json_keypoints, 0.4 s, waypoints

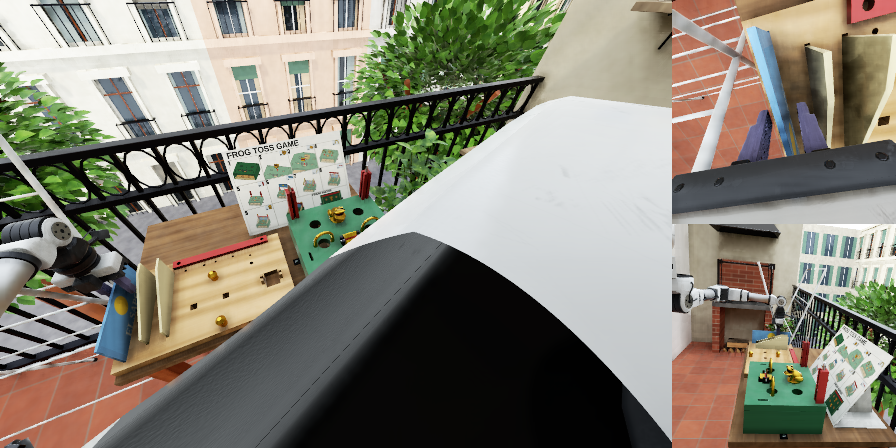R 818 161 86, -1 0 -100, -37 -93 1, 31. Base. Camera 228 -55 638, 49 -47 -73, -69 -72 0
{"arm": {"points": [819.3, 161.1, 206.3, 827.3, 184.5, 86.2, 808.8, 137.3, 86.5]}, "base": [0.0, 0.0, 0.000]}

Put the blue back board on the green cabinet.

{"arm": {"points": [819.1, 160.9, 206.6, 821.7, 170.0, 86.5, 814.4, 151.4, 86.6]}, "base": [0.1, 0.0, 0.000]}
